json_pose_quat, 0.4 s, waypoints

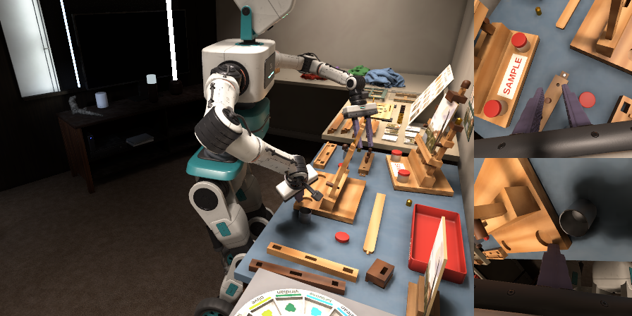R 291 -184 29, 2 65 -76, -72 -52 -46, 0. L 521 184 99, 25 -39 -88, -91 -42 -7, 36. Base. Camera 353 -1219 669, -24 87 -43, 97 26 -1
{"right": {"position": [0.291, -0.184, 0.029], "rotation": [0.320, -0.863, 0.371, 0.125], "gripper": 0.000}, "left": {"position": [0.521, 0.184, 0.099], "rotation": [0.100, 0.814, -0.529, 0.219], "gripper": 0.036}, "base": [0.000, 0.000, 0.000]}

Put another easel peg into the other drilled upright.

{"right": {"position": [0.291, -0.184, 0.020], "rotation": [0.316, -0.864, 0.371, 0.124]}, "left": {"position": [0.540, 0.202, 0.074], "rotation": [0.112, 0.834, -0.507, 0.185]}}
